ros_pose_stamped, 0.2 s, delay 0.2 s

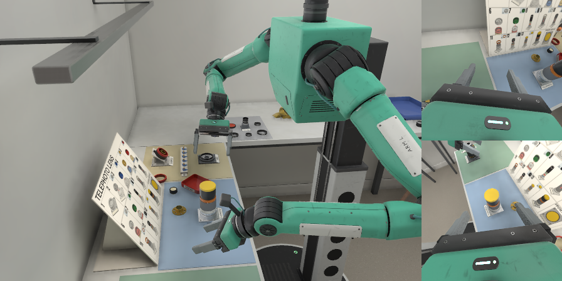R 383 6 215, 19 74 -65, 97 -25 0, 110. L 444 376 149, 74 -35 -57, -42 -91 0, 75. Base. Camera 482 1045 776, -8 -89 -44, -99 10 -1
right_pose: {position: {x: 0.3830, y: 0.0055, z: 0.2149}, orientation: {x: -0.719, y: -0.555, z: -0.331, w: 0.256}}
right_gripper: {position: 0.1100}
left_pose: {position: {x: 0.4441, y: 0.3756, z: 0.1488}, orientation: {x: 0.866, y: -0.192, z: 0.450, w: 0.102}}
left_gripper: {position: 0.0746}
base: {forward: 0.0000, left: 0.0000, turn_left: 0.000}

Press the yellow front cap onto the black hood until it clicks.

right_pose: {position: {x: 0.3808, y: -0.0054, z: 0.2209}, orientation: {x: -0.718, y: -0.556, z: -0.330, w: 0.257}}
left_pose: {position: {x: 0.4443, y: 0.3757, z: 0.1487}, orientation: {x: 0.866, y: -0.192, z: 0.450, w: 0.101}}
base: {forward: 0.0001, left: -0.0001, turn_left: 0.000}
